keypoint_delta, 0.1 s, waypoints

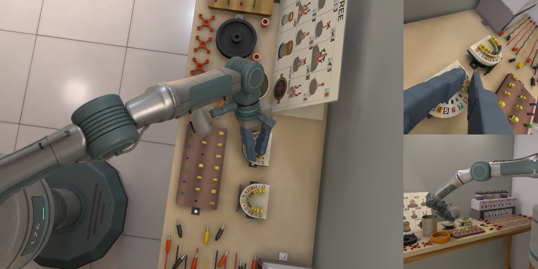R 156 1231 106, 17 67 -73, -90 -20 -39, 11. Base. Camera 1301, 1 99 13, 100 -1 0

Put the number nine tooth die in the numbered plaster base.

R500502500504502501496500498 B500499500
